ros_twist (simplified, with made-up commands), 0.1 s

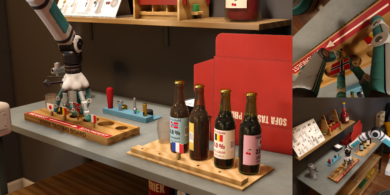R 654 114 78, 4 -1 -100, 98 -17 4, 9, tips 0 -13 146, 91 -30 144, 7 9 146, -8 10 146, -89 -29 145. Camera -522 -933 510, 82 52 -24, 53 -85 -2

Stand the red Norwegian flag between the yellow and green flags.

twist: {linear: {x: 0.000, y: 0.000, z: 0.000}, angular: {x: 0.00, y: 0.00, z: 0.00}}
gripper: {position: 0.000}
thumb: {thumb_x: 0.000, thumb_y: 0.000, thumb_z: 0.000}
index: {index_x: 0.000, index_y: 0.000, index_z: 0.000}
middle: {middle_x: 0.000, middle_y: 0.000, middle_z: 0.000}
ring: {ring_x: 0.000, ring_y: 0.000, ring_z: 0.000}
little: {little_x: 0.000, little_y: 0.000, little_z: 0.000}
